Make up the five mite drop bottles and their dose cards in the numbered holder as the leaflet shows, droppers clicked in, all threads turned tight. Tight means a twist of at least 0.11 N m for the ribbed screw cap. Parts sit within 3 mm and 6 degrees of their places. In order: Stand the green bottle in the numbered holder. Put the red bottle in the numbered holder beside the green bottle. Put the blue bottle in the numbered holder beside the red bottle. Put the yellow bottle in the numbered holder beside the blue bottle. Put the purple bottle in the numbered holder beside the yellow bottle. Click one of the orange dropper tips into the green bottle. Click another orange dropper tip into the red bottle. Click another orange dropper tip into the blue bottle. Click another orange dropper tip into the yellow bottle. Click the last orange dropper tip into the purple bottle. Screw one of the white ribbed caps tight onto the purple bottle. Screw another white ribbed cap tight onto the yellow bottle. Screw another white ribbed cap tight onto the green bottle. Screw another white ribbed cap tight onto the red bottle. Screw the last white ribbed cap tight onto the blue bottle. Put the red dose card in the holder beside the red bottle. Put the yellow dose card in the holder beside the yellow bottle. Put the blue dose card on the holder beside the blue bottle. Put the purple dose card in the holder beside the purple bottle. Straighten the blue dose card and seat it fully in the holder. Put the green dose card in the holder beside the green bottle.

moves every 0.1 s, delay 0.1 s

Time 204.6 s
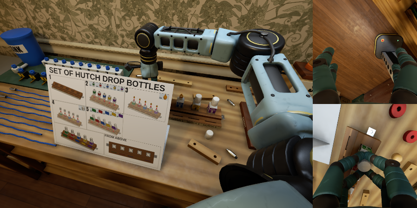C547 R495604369500600500505500600000t519494630i519505631m481504631r481494630e562544331 L379570240500600500587500550112t519566631i519434631m481434631r481566631e397526167 E470548

R501499499500578500500
R501500499500578501500e498496500
R501500499500578501500
R501500499500578501500
R501499499500578500500
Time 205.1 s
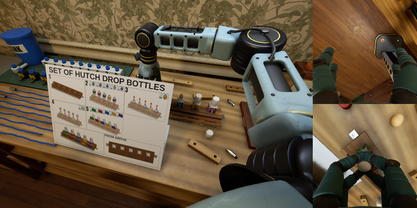C547 R495604369500600500589500545000t519494630i519505631m481504631r481494630e562543331 L379570240500600500587500550112t519566631i519434631m481434631r481566631e397526167 E470548

R501499500500574500500e497496500
R501499500500553500500t499508495i500485491m500486492r500514492
R500499499500525500500t499499499i500499497m500499498r500502498
R501499499500487500500t499492501i500508500m500509501r500493501
R501500499500457500500t500492501i500509501m500509501r500492501
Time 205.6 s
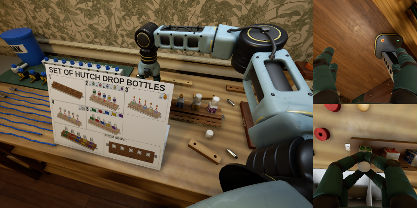C547 R495604369500600500599500487000t519492630i519507630m481507630r481492630e561542331 L379570240500600500587500550112t519566631i519434631m481434631r481566631e397526167 E470548

R501500499500436500500i500508501e498502501
R501500499500427500500t500496500m500504500r500495500
R501499499501424500500
R501499499501423500500t500499500r500499500
R501499500500423500500t500501500e498503501
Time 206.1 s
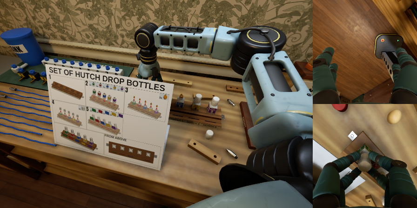C547 R495604369500600501571500571014t519484631i519514631m481514631r481485631e562543331 L379570240500600500587500550112t519566631i519434631m481434631r481566631e397526167 E470548

R501500500500422500500
R501500500500422500500
R501500499500422500500e500502500
R501499499500423500500
R501499499500423500500
